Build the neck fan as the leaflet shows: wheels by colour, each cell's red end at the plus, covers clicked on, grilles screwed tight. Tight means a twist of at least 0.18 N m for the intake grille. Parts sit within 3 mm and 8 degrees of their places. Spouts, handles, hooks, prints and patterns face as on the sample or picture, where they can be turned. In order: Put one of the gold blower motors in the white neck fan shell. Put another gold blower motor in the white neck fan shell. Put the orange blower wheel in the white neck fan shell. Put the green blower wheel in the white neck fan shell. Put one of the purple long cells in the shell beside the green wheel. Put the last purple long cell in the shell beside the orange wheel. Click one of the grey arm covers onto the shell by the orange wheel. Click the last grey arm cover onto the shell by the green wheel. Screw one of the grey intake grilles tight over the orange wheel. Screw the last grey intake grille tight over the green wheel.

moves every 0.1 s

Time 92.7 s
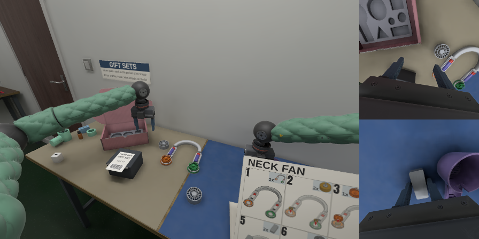C527 R587637382500600500596500472040e657527291 L451607429501600500600499491076e353572353

L455490514500490501500
L462492513500490500500
L473494509501492500500
L483495505501494501500
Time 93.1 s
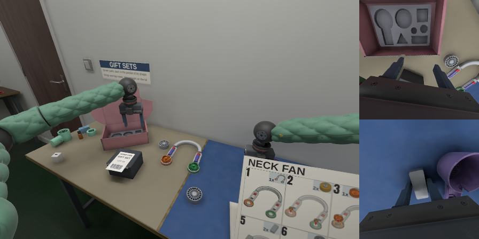C527 R587637382500600500596500472040e657527290 L437605434500600500600500504076e347570348

L492496502500496501500
hold
hold
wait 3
R501499498 L501498498
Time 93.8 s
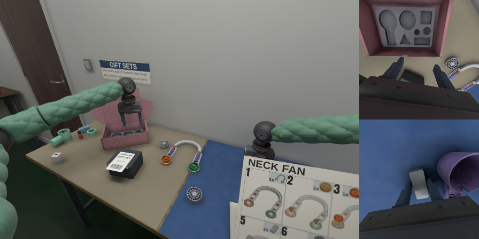C527 R587637382500600500596500472040e657527290 L436604435500600500600500507076e346570347

hold
hold
hold
R500498499500500500460
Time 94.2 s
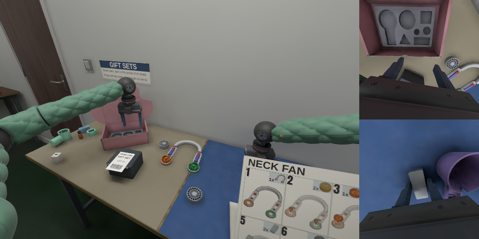C527 R587637381500600500596500472040e657527290 L436604434500600500600500507076e346570347

hold
hold
hold
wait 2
R501492499
